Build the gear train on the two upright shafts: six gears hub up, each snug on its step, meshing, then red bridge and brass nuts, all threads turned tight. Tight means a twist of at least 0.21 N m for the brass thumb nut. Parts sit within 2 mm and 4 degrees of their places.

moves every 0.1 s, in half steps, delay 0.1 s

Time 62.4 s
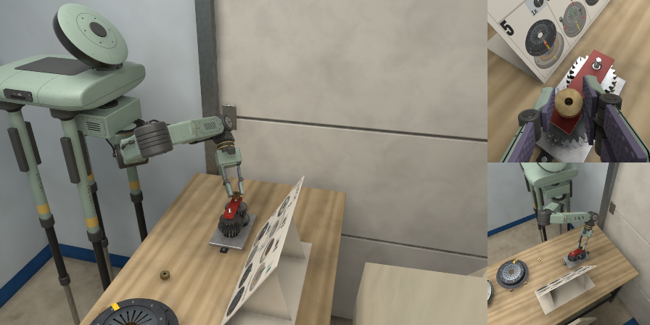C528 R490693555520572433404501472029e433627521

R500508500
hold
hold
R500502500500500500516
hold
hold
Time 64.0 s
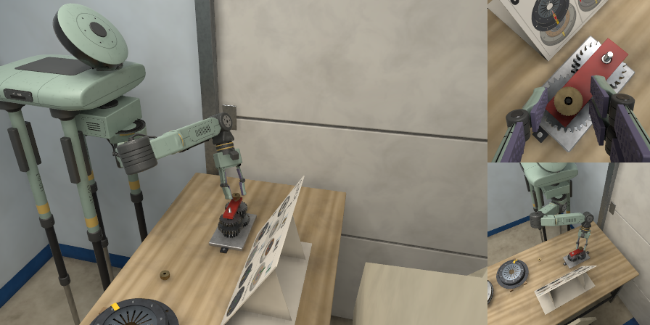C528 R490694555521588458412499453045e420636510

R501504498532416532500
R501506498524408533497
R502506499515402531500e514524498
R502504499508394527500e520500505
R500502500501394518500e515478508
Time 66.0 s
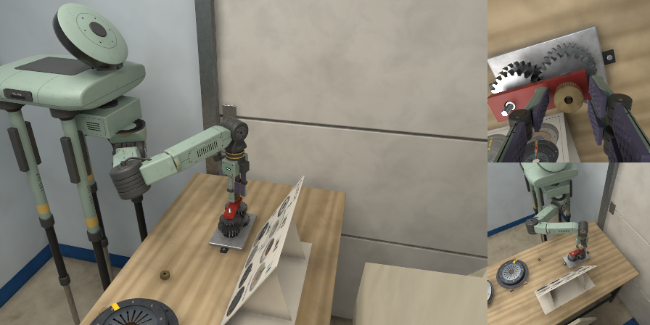C528 R490696554499600500546500589042e417649504

R500500500500398500500
R500500500500416500482
R500500500500454500500
R500500500500482500500
hold
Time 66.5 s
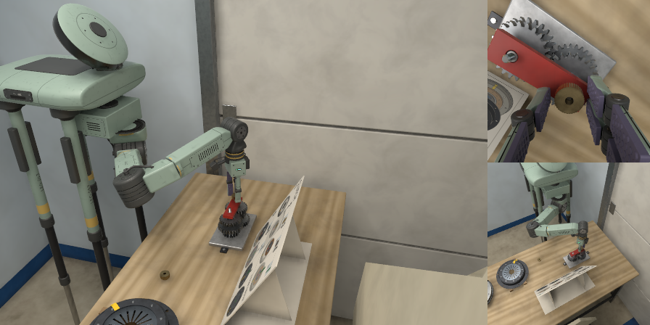C528 R490696554500600500469500595035e419656504

hold
hold
R500500500500500500495
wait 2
R500502500500546500500e490470503
R500502500498590501500e480430510
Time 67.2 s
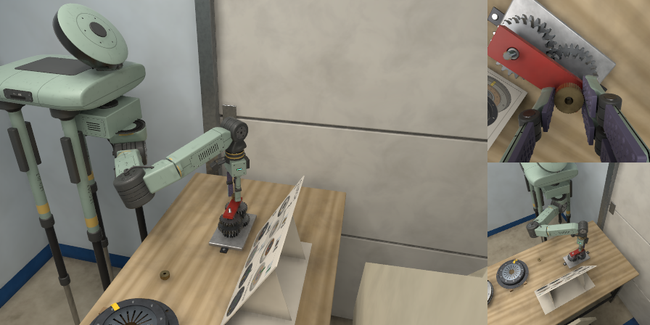C528 R490696554500600500466500594029e419656504

R500502500498606501500
R500502500500608500500
R500502500500606500500
R500502500498606501500e494472508
R502502499498604501500
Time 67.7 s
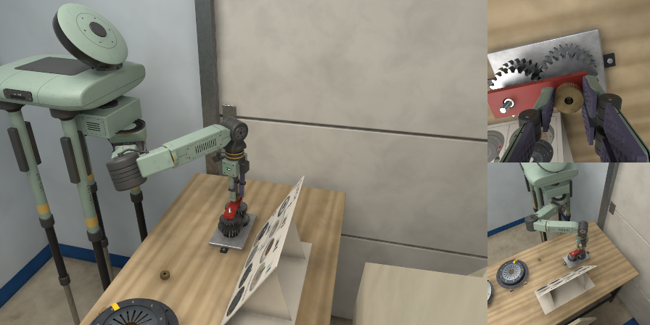C528 R490696554500600500557500582029e415642506

R502502499500604500500e495480506
R500502500500606500500e501506498
R500502500500608500500e499504498
R500502500500608500500e500502500
R499502498498604501500e500500500
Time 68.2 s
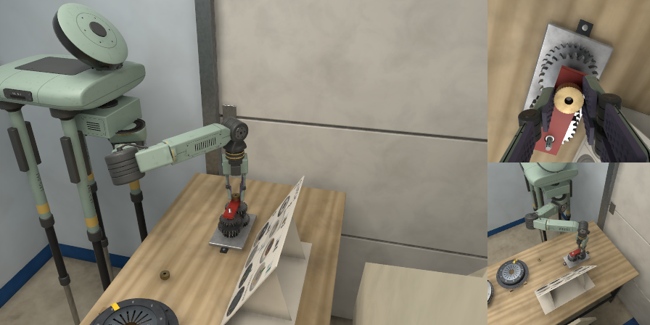C528 R490696554500600500600500496029e414639507

R499502498498604501500e499494502
R500502500498608501500e500500500
R500502500500606500500e500500500
R499502498500606500500e501506498
R499502498498608501500
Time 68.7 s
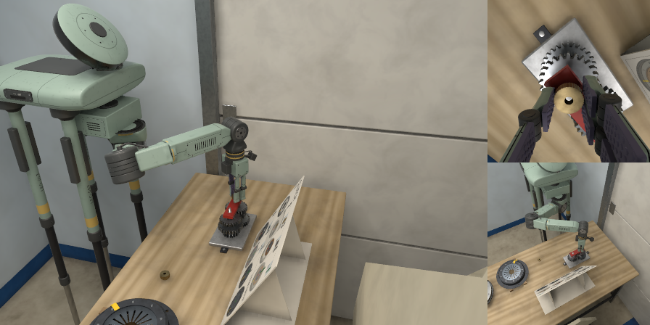C528 R490696554500600500559500419029e414639507

R499502498498606501500e502502499
R500502500498606501500e499504498
R500502500500606500500e501508498
R500502500500608500500e498498501
R500502500498608501500e500500500
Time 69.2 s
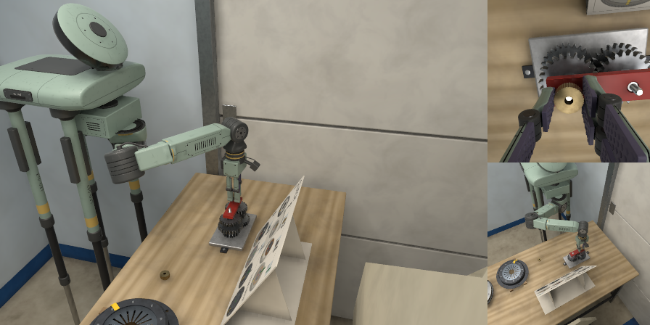C528 R490696554500600500454500411029e414639507

R500502500498604501500e500500500
R500502500500606500500e501506498
R500502500500608500500e502502499
R500502500500606500500
R500502500500606500500e499496502
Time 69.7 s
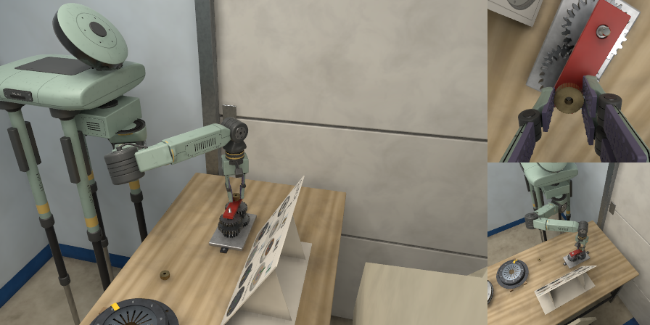C528 R490696554500600500400500492029e414639507

R500502500498600501500e502502499
R500502500500566500500
R500502500500524500511
R500502500500464500500
R500502500500416500500
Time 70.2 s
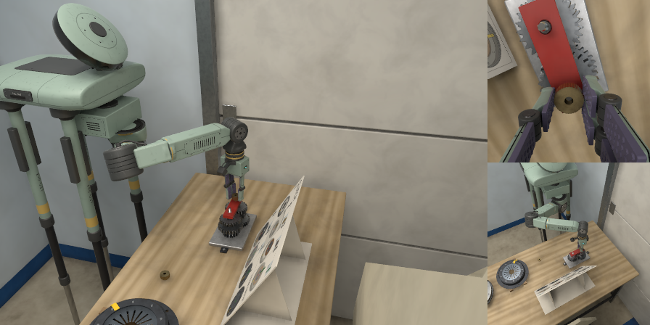C528 R490696554500600500418500558029e413637507

R500500500500396500500
R500500500500390500500e514542490
R500500500500392500500
R502500499500390500500
R500500500500390500500e508518498
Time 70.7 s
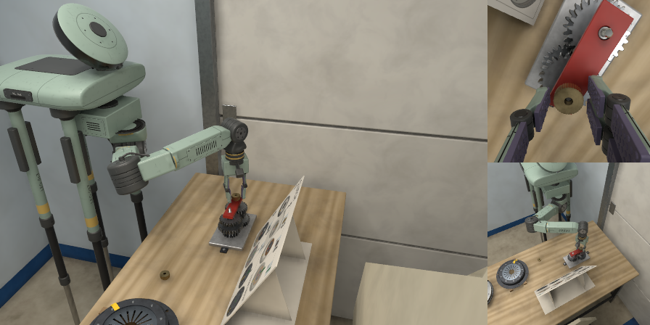C528 R490696554500600500405500469040e416647505

R500500500500390500500e502504499
R500500500500392500500e502504499
R500500500500390500500e498496501
R500500500500390500500
R500500500501390502500e500498500
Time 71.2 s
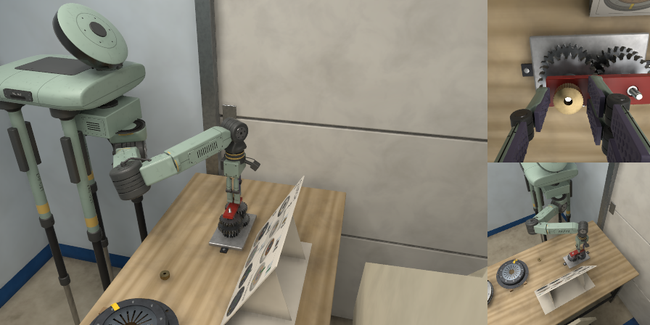C528 R491696554500600500479500402040e417649504

R501502502501390502500e502496501
R500500500500390500500e500500500
R500500500502390499500e496494501
R500500500502388499500
R500500500500390500500e499504498
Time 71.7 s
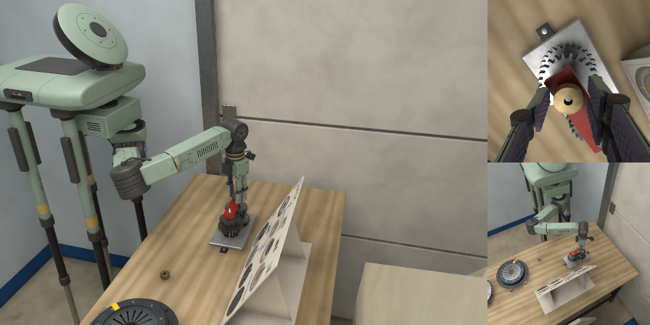C528 R491696554500600500574500433040e417649504

R500500500500398500484e498494501
R500500500500430500500
R500500500500476500500
R500500500500536500500
R500500500500586500500
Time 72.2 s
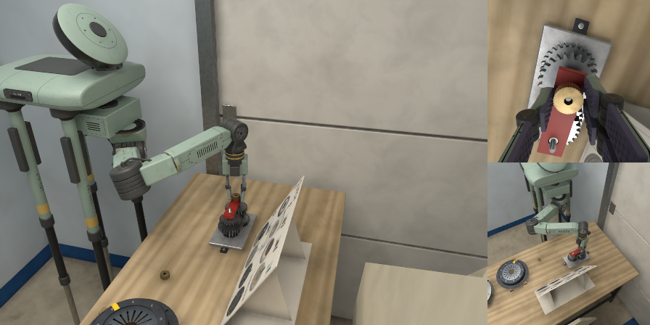C528 R490696554500600500600500498032e417650504

R500500500500606500500
R500500500498610501500
R502500499498608501500
R502500499500612500500e494474508
R500500500500610500500e497490503
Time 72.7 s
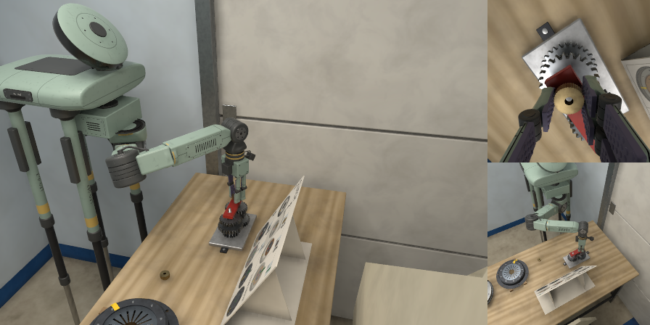C528 R490696554499600500558500419028e414640507

R500500500500610500500e499504498
R500500500498612501500e499504498
R500500500498612501500e499492502
R499500498500610500500e498498501
R499500498500610500500e500500500
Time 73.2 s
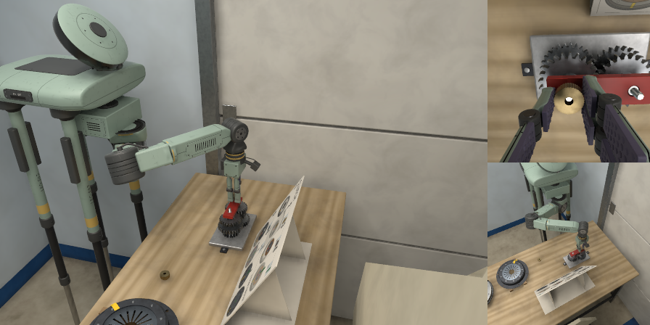C528 R490696554499600500469500405028e414639507

R500500500498608501500e504504499
R500500500498610501500e500500500
R500500500500608500500e500502500
R499500498500608500500e497490503
R499500498498610501500e498480507
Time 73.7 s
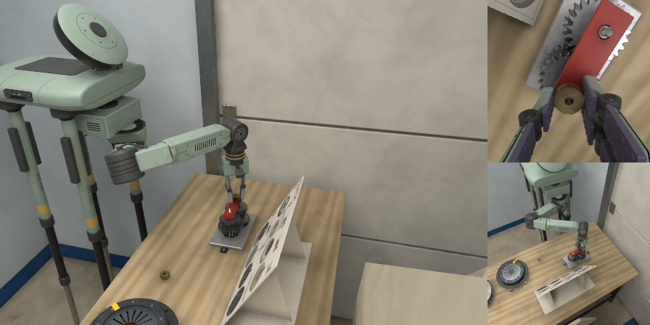C528 R490696554500600500402500480028e414640507

R500500500498604501500e501494502
R500498500500570500500
R500498500500532500500
R500498500500512500500
hold
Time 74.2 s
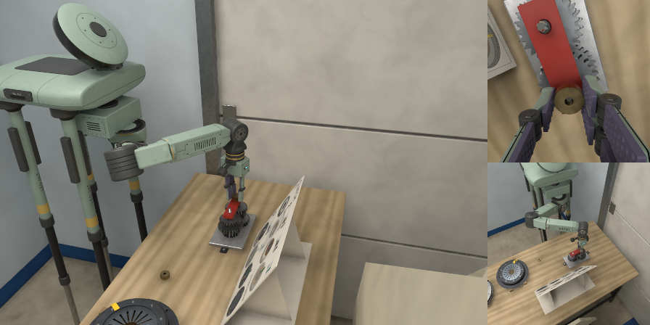C528 R491696554500600500420500559028e413637507

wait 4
R498496501
hold
hold
R498496501500454500512e506524492
R498496501500406500500
R498496501500390500500
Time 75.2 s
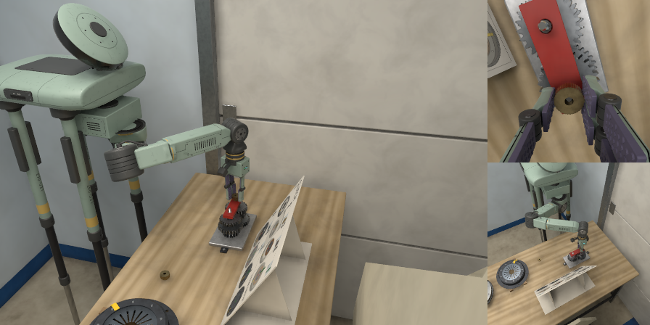C528 R491696554500600500413500549028e414639507

R500498500500390500500
R502502499500390500500
R500502500500390500500
R498502501500390500500e503514497
R500500500500390500500
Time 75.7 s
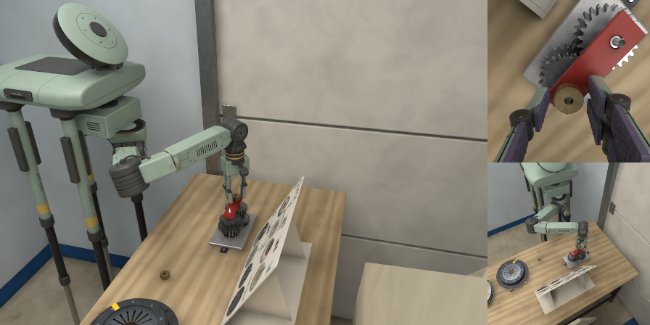C528 R490696554500600500409500459040e416649504

R500500500501392502500e502498501
R500500500501390502500e499490502
R500500500500392500500
R500500500502392499500e498502499
R500500500502390499500e498498501
